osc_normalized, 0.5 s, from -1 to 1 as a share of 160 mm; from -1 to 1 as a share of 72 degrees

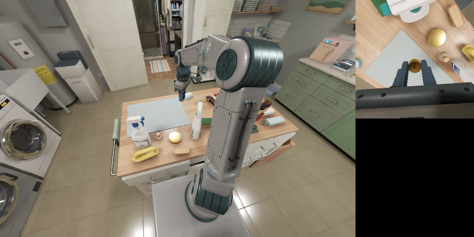R 537 -30 287, 0 0 -100, -78 63 0, 25. Base. Head -14 48. Camera 0 131 725, 65 -16 -74, -24 -97 0

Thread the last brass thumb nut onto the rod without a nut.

[-0.306, -0.630, 0.137, 0.004, 0.003, 0.258, 0.74, 0.000, 0.000, 0.000, 0.000, 0.000]
